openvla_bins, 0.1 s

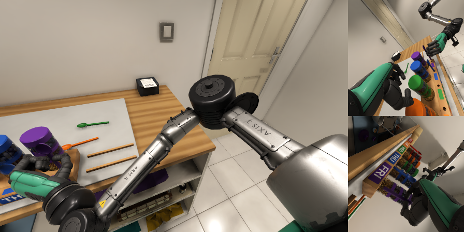R -315 99 349, -35 -59 73, -93 14 -33, 0, tips 17 35 106, 19 55 108, 7 44 70, -10 41 63, -21 39 57. L -539 56 253, 13 67 73, -71 58 -40, 16, tips 17 -25 106, 17 -68 108, 6 -43 74, -10 -40 66, -22 -39 59. Base. Head -23 31. Camera 440, 5 -78 -62

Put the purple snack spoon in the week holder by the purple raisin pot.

128 130 130 127 126 126 0 128 128 128 128 128 128 128 128 128 128 128 128 128 128 128 128 128 128 128 128 128 42 128 128 128 128 128 128 128 128 128 128 128 128 128 128 128 128 128 128 128 128
